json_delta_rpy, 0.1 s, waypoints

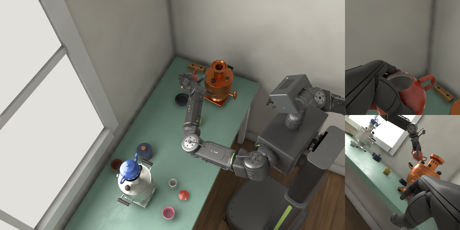R 291 -327 67, 36 42 -84, 68 49 54, 19, tips 13 17 104, 13 62 105, 5 36 63, -9 34 55, -18 33 50. L 675 -68 279, 23 -61 -76, -97 -16 -16, 81, tips 12 10 103, 18 -86 105, 3 -88 105, -11 -87 102, -24 -83 89. Base. Camera -132 777 1748, 42 -35 -84, -74 -67 -9

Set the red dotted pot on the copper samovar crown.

{"right": {"position": {"x": -2.8, "y": -2.4, "z": 0.1}, "rotation": {"roll": 0.1, "pitch": -0.2, "yaw": 0.0}, "thumb": {"thumb_x": 0.1, "thumb_y": -0.5, "thumb_z": 0.4}, "index": {"index_x": -0.3, "index_y": 0.3, "index_z": 0.3}, "middle": {"middle_x": 0.0, "middle_y": -0.1, "middle_z": 0.0}, "ring": {"ring_x": -0.1, "ring_y": 0.0, "ring_z": -0.9}, "little": {"little_x": 0.2, "little_y": 0.0, "little_z": 0.1}}, "left": {"position": {"x": -3.9, "y": -3.3, "z": 2.9}, "rotation": {"roll": 0.0, "pitch": -0.3, "yaw": 0.2}, "grip": 0.86, "thumb": {"thumb_x": -1.9, "thumb_y": -20.0, "thumb_z": 2.0}, "index": {"index_x": -1.1, "index_y": 12.7, "index_z": 2.5}, "middle": {"middle_x": 1.0, "middle_y": 11.5, "middle_z": 0.9}, "ring": {"ring_x": 2.0, "ring_y": 8.0, "ring_z": 1.0}, "little": {"little_x": 0.0, "little_y": -0.1, "little_z": 0.0}}}
